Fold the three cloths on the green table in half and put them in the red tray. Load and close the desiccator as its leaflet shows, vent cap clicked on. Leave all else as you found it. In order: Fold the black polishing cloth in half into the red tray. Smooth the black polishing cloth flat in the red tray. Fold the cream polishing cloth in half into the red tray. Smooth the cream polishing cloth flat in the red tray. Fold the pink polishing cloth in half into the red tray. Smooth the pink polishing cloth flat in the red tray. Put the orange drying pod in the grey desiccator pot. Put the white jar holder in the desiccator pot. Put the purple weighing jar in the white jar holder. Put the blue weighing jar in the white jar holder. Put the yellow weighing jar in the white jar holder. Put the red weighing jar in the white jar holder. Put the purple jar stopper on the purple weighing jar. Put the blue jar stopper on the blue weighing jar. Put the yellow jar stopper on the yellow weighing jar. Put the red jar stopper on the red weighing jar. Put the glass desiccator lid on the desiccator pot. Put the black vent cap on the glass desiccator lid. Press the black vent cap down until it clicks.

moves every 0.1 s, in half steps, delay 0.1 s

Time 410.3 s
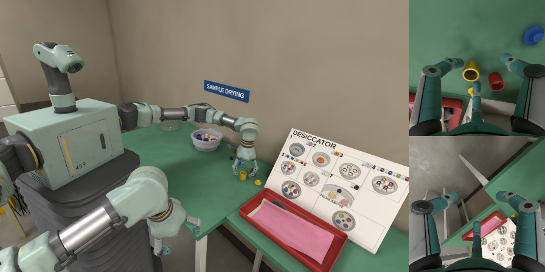C526 R485622345518592535544461581081t500452647i541524647m458524647e418582284 L553648452500600500507500600069t500556647i531482647m470482647e497588496

hold
Li496503500m504502500
Li497502501m503502501
Li497502501m503502501
Li497502501m503502501
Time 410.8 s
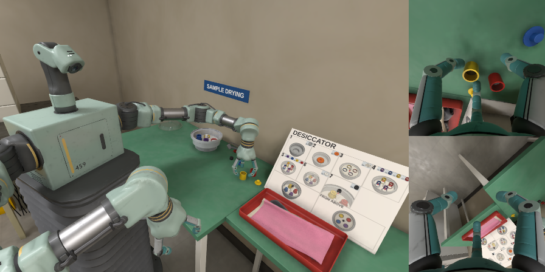C526 R485622345518592535544461581081t500452647i541524647m458524647e418582284 L553648453500600500507500600066t500556647i529484647m472483647e497589497

Li496502500m504503500
Li495503500m505503500
Li495503499m505503499
Li495503499m505503499
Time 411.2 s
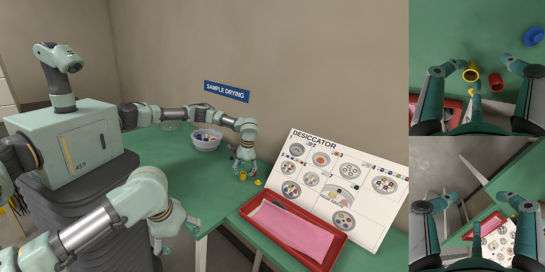C526 R485622345518592535544461581081t500452647i541524647m458524647e418582284 L553648453500600500507500600060t500556647i525486648m475486648e497589497

Li495503499m505503499
Li495502499m506503499
Li494501499m506502499
Li493500499m508501498
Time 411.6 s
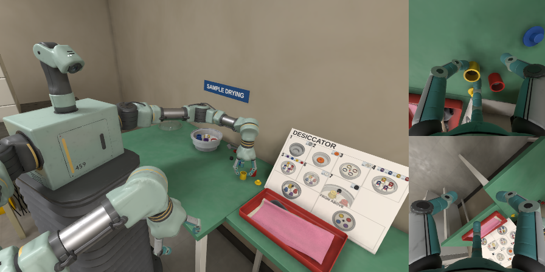C526 R485622345518592535544461581081t500452647i541524647m458524647e418582284 L553648453500600500507500600055t500556647i522488647m478489648e497589497

Li492500498m509501497
Li491499498m509500497
Li490499497m510500497
hold
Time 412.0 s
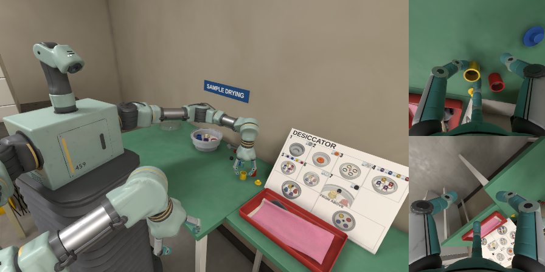C526 R485622345518592535544461581081t500452647i541524647m458524647e418582284 L553648453500600500507500600054t500556647i522488648m479489648e497589497

hold
L497494499
L496490497
L496482497
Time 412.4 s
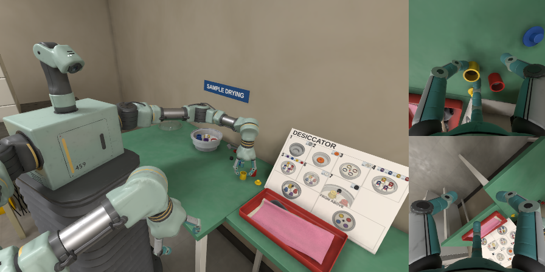C526 R485622345518592535544461581081t500452647i541524647m458524647e418582284 L553648453500600500507500600054t500556647i522487648m479488648e497588497

L497474499
L497464499
L497456499
L497454499
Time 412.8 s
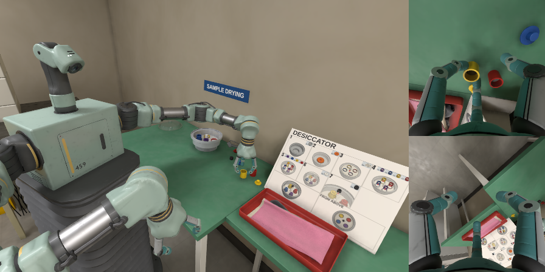C526 R485622345518592535544461581081t500452647i541524647m458524647e418582284 L553645452500600500507500600054t500556647i522487648m479488648e497587497

L497452499
L496452500
L497452499
L496452500
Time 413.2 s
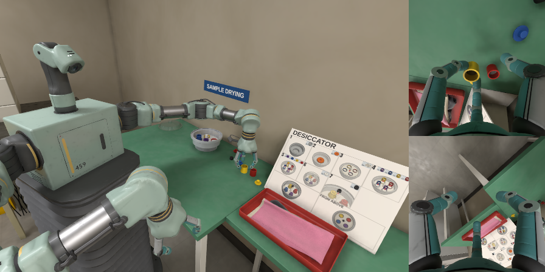C526 R485622345518592535544461581081t500452647i541524647m458524647e418582284 L553637452500600500507500600054t500556647i522487648m479488648e498583497

L496452500
L493452504
L492454511
L483462528
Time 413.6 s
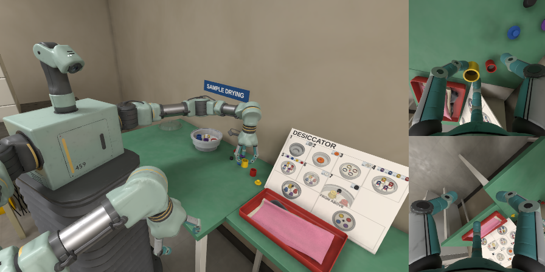C526 R485622345518592535544461581081t500452647i541524647m458524647e418582284 L553629453500600500507500600054t500556647i522487648m479488648e498579497

L475468546
L467480560
L464488566
L463496569
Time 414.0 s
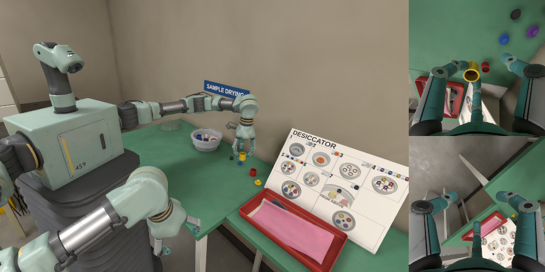C526 R485622345518592535544461581081t500452647i541524647m458524647e418582284 L550623460500600500507500600054t500556647i522487648m479488648e494576503

L463498569
L463498569
L463496569
L463496569
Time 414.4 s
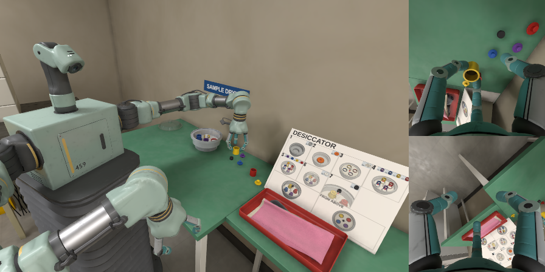C526 R485622345518592535544461581081t500452647i541524647m458524647e418582284 L544623472500600500507500600054t500556647i522487648m479488648e487577513

L463496569
L463498569
L463498569
L463496569
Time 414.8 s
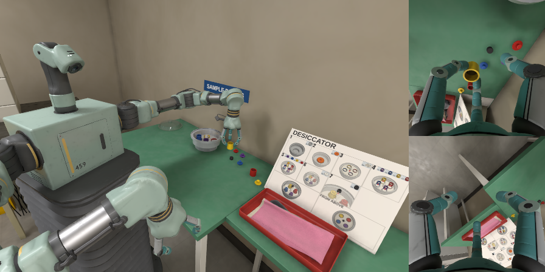C526 R485622345518592535544461581081t500452647i541524647m458524647e418582284 L538623485500600500507500600054t500556647i522487648m479488648e478577522

L463496569
L463496569
L463498569
L463496569
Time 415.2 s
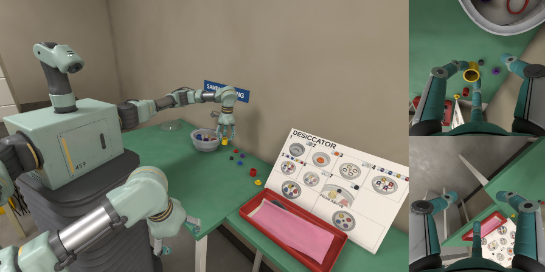C526 R485622345518592535544461581081t500452647i541524647m458524647e418582284 L532623498500600500507500600054t500556647i522487648m479488648e469577529

L463496569
L465496568503502501500
L465496568e460504522
L463496569e461506520
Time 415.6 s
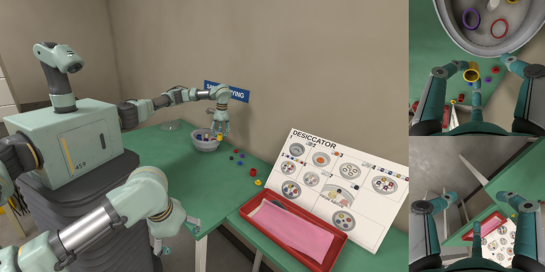C526 R485622345518592535544461581081t500452647i541524647m458524647e418582284 L526623510500600500507500600054t500556647i522487648m479488648e460577534

L463498569
L462498567
L463498569
L463496569
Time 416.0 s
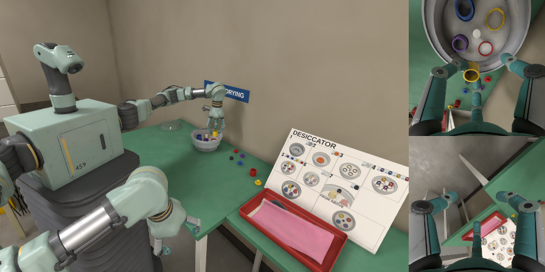C526 R485622345518592535544461581081t500452647i541524647m458524647e418582284 L520624523500600501508499600054t500556647i522487648m479488648e452577538

L463496569
L462498567
L464502566e469502510
L469510556e474508507
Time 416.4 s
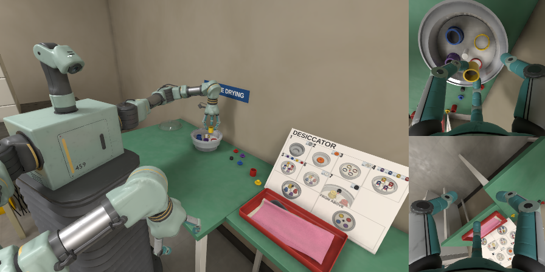C526 R485622345518592535544461581081t500452647i541524647m458524647e418582284 L514624535500600501508499600054t500556647i522487648m479488648e445577541

L478518542
L486524524
L491526512
L495528503
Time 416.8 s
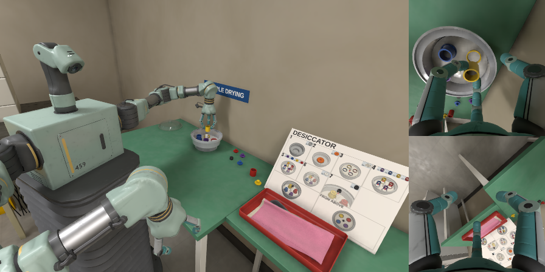C526 R485622345518592535544461581081t500452647i541524647m458524647e418582284 L510627544500600501508499600054t500556647i522487648m479488648e440578542

L496528500
L497526499
L497520499
L497512499
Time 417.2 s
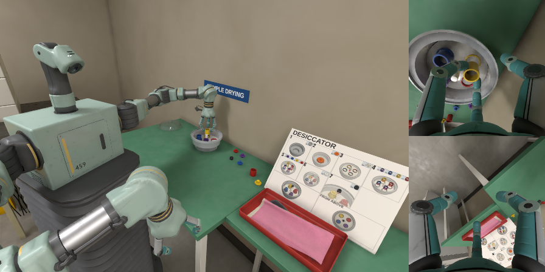C526 R485622345518592535544461581081t500452647i541524647m458524647e418582284 L510632544500600501508499600054t500556647i522487648m479488648e439579542

L497506499
hold
hold
hold
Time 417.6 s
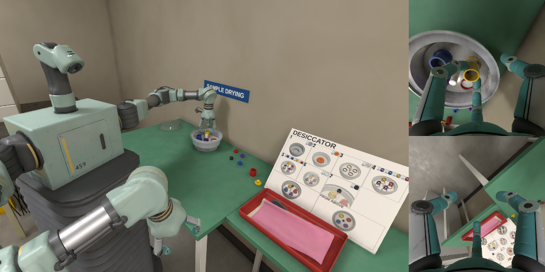C526 R485622345518592535544461581081t500452647i541524647m458524647e418582284 L510635545500600501508499600054t500556647i522487648m479488648e439580542

L497498499
hold
L497500499
L496502500501500502500
L496502500
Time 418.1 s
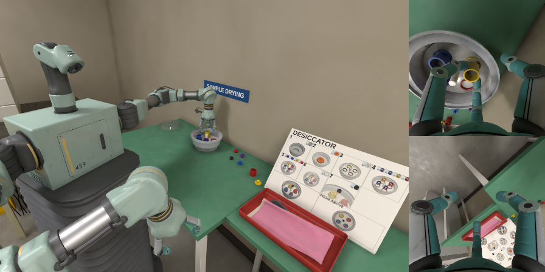C526 R485622345518592535544461581081t500452647i541524647m458524647e418582284 L510635545500600501508499600054t500556647i522487648m479488648e439580542

hold
L497498499
L497498499
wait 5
L497498499
L496500500
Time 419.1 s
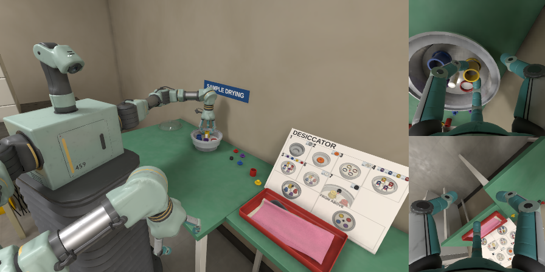C526 R485622345518592535544461581081t500452647i541524647m458524647e418582284 L509636545499600502508499600054t500556647i522487648m479488648e439580542

L496502500
L496502500
L497502499
L497502499
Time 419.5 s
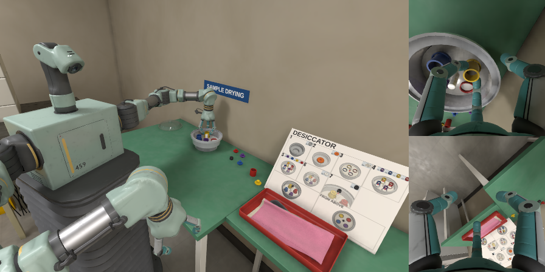C526 R485622345518592535544461581081t500452647i541524647m458524647e418582284 L509637545499600502508499600054t500556647i522487648m479488648e439580542

L497502499
L497504499
hold
L497504499
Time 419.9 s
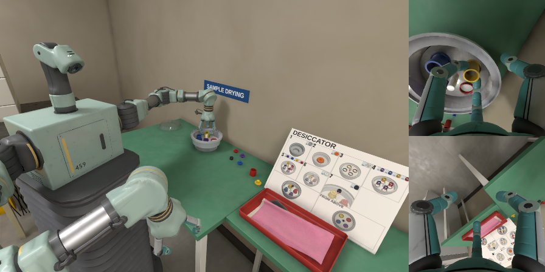C526 R485622345518592535544461581081t500452647i541524647m458524647e418582284 L509638545499600502508498600054t500556647i522487648m480488648e439581542

L497496499
hold
hold
hold
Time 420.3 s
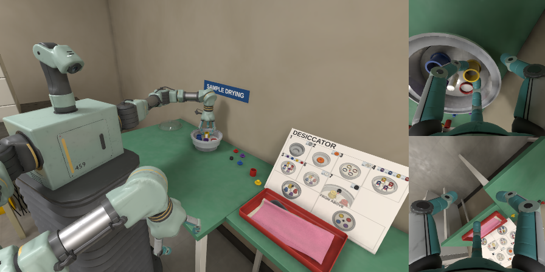C526 R485622345518592535544461581081t500452647i541524647m458524647e418582285 L509638545499600502508499600054t500556647i522487648m480488648e439581542

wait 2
Li503498499m497498499
hold
Li503498499
Li504498500m496498500
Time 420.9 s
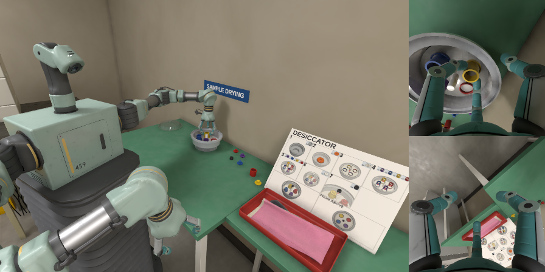C526 R485622345518592535544461581081t500452647i541524647m458524647e418582285 L509638545499600502508499600058t500556647i524485647m477487647e439581542

Li505497500m495497500
Li505498500
Li504498500m496497500
Lm496498500
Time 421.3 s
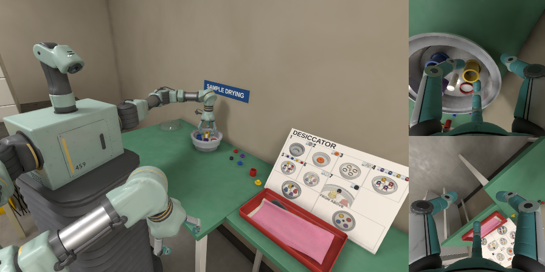C526 R485622345518592535544461581081t500452647i541524647m458524647e418582284 L509638545499600502508499600065t500556647i529483647m473484647e439581542

Lm497498500
hold
hold
L497494499
L497490499
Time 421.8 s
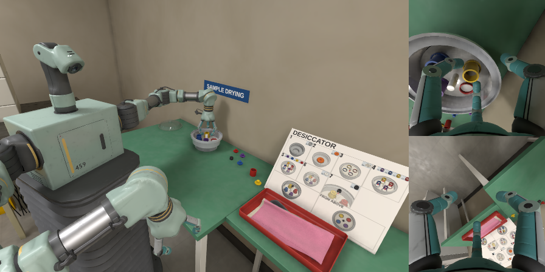C526 R485622345518592535544461581081t500452647i541524647m458524647e418582284 L509638545499600502508499600069t500556647i531482647m469482647e439581542

L497482499
L497474499
L497466499
L497460499
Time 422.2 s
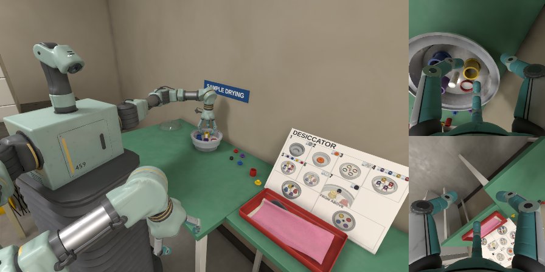C526 R485622345518592535544461581081t500452647i541524647m458524647e418582284 L509635545499600502508499600069t500556647i531482647m469482647e439580542

L497456499
L498454497
L498454497
L500454496
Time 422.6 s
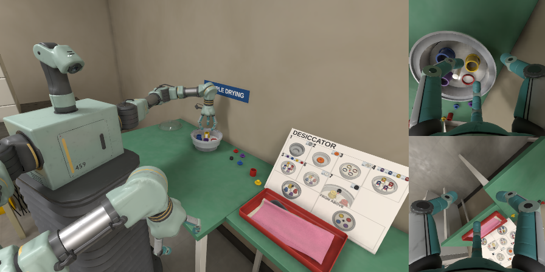C526 R485622345518592535544461581081t500452647i541524647m458524647e418582284 L509628545499600502508499600069t500556647i531482647m469482647e440577542

L504456491500498500500
L512458480
L524470461500494500500
L537482443500490500500
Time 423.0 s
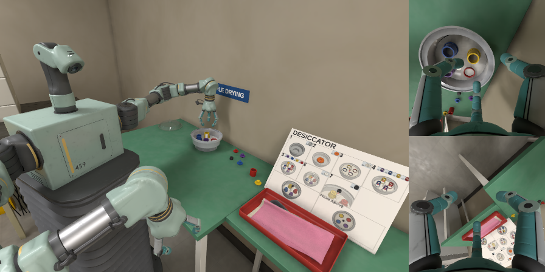C526 R485622345518592535544461581081t500452647i541524647m458524647e418582284 L511620543499600502507499600069t500556647i531482647m469482647e441574542

L544492432500488500500
L548498430500488500500
L546498431500488500500
L546500431499488498500
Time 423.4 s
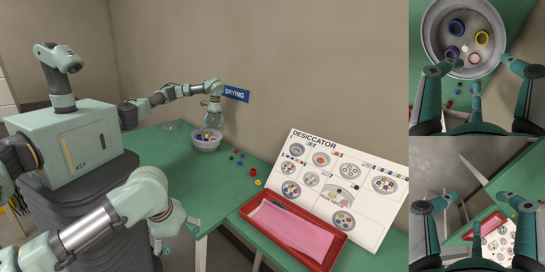C526 R485622345518592535544461581081t500452647i541524647m458524647e418582285 L519620531498600502500498600069t500556647i531482647m469482647e450575539

L545498429499488498500
L545500429499488498500
L545498429500488500500
L546500431500488500500
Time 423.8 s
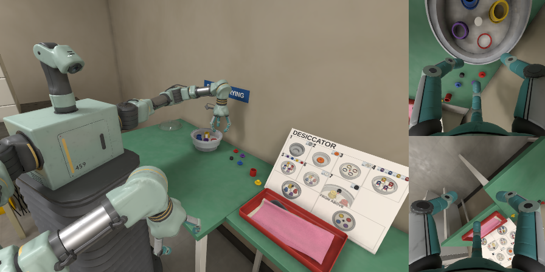C526 R485622345518592535544461581081t500452647i541524647m458524647e418582284 L527620518499600501493499600069t500556647i531482647m469482647e460576534

L548498430499488498500
L546500431499488498500
L546500431499488498500
Re505500502 L545500429500488500500e561502454
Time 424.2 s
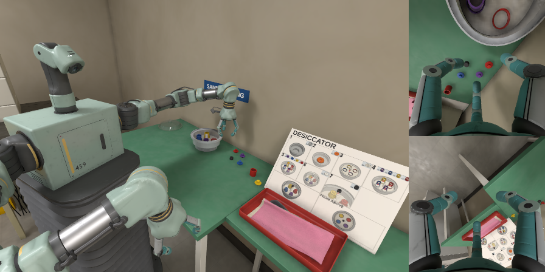C526 R485622345518592535544461581081t500452647i541524647m458524647e418582284 L536620506499600501485499599069t500556647i531482647m469482647e470577528

L547498428502488499500
L547498428501488497500
L546498431499488498500
L546500431499488498500
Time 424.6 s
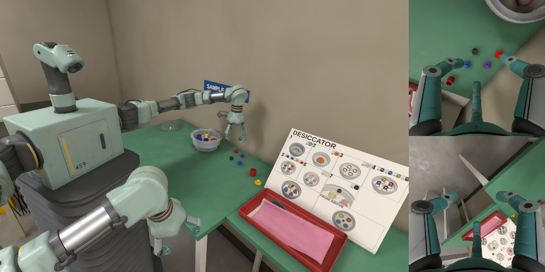C526 R485622345518592535544461581081t500452647i541524647m458524647e418582284 L545621493499600501478499597069t500556647i531482647m469482647e480577520

L546498431500488500500
L545500429499488498500
L545498429499488498500
L545500429499488498500
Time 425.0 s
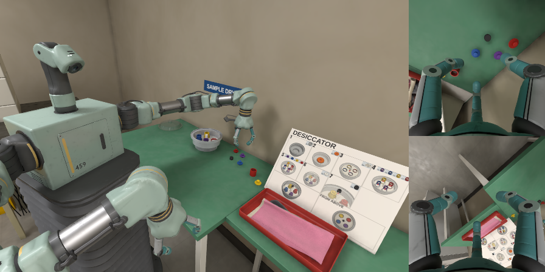C526 R485622345518592535544461581081t500452647i541524647m458524647e418582284 L553621480499600500470500595069t500556647i531482647m469482647e490578509

L546498431502488499500
Re504502503 L545500429502488499500e546488419
L545500429501488497500e544484418
L544500432499488498500e542490412
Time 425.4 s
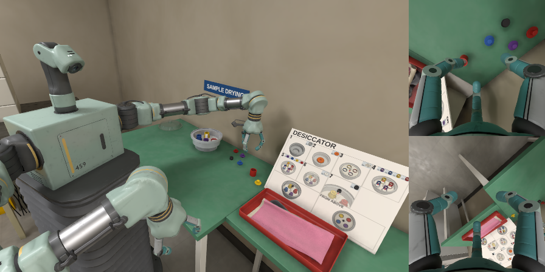C526 R485622345518592535544461581081t500452647i541524647m458524647e418582284 L562622468499600501463499593069t500556647i531482647m469482647e498578497

L538510440499490498500e538502417
L530522451499492498500e528510432
L517532470499494498500e519518455
L509534483
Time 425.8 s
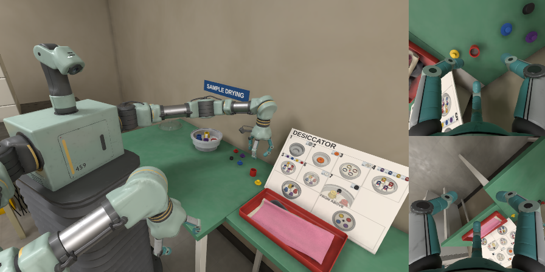C526 R485622345518592535544461581081t500452647i541524647m458524647e418582285 L569625457500600500458500591069t500556647i531482647m469482647e503577484

L500540496
L496538497
L496538500
L496538500
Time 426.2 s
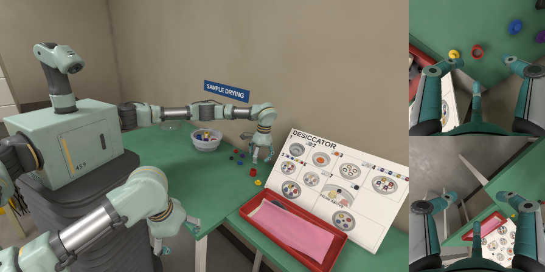C526 R485622345518592535544461581081t500452647i541524647m458524647e418582285 L570632456500600500457500590069t500556647i531482647m469482647e504581482

L496534500
L495526498
L497518499
L497508499
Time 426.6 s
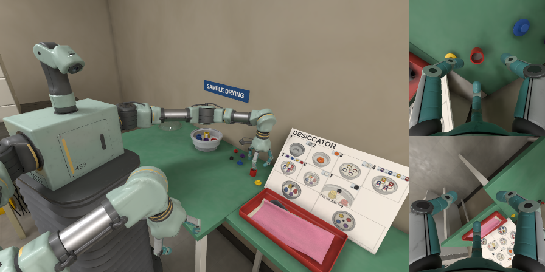C526 R485622345518592535544461581081t500452647i541524647m458524647e418582284 L570639456500600500457500590069t500556647i531482647m469482647e504585482

hold
L495498498
hold
hold
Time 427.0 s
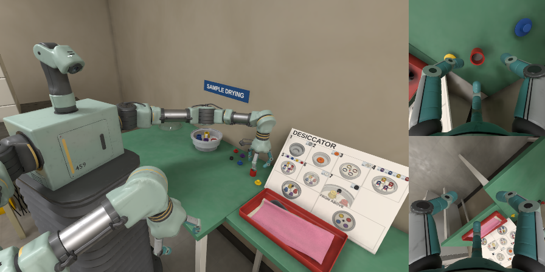C526 R485622345518592535544461581081t500452647i541524647m458524647e418582284 L570640456500600500457500590069t500556647i531482647m469482647e504586482

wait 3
L496496500
hold
hold
Lt500488500m493496501
hold
Lt500489500m493496501
Lt500491500m493496501
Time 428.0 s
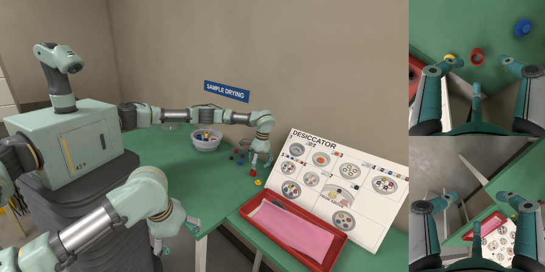C526 R485622345518592535544461581081t500452647i541524647m458524647e418582284 L570640456500600500457500590067t500548647i531482647m465480648e504586482

Lt500492500m494497500
Lt500493500m495497500
Lm495497499
Lm495497499
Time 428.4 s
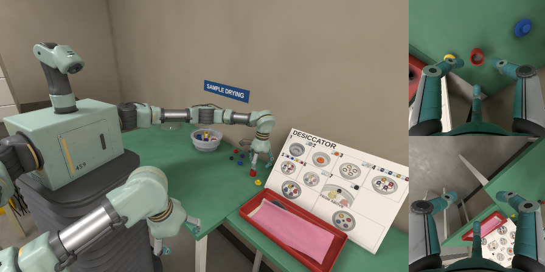C526 R485622345518592535544461581081t500452647i541524647m458524647e418582284 L570640456500600500457500590065t500538647i531482647m458476648e504586482

Lt500499500m495497499
Lm496498499
hold
hold
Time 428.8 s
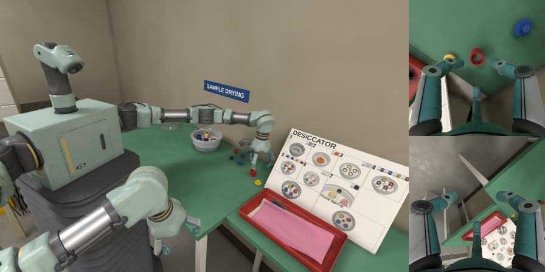C526 R485622345518592535544461581081t500452647i541524647m458524647e418582284 L570640456500600500457500590069t500536647i531482647m452472647e504586482

L496500500
L496504500
L496508500
L496508497
L496508497
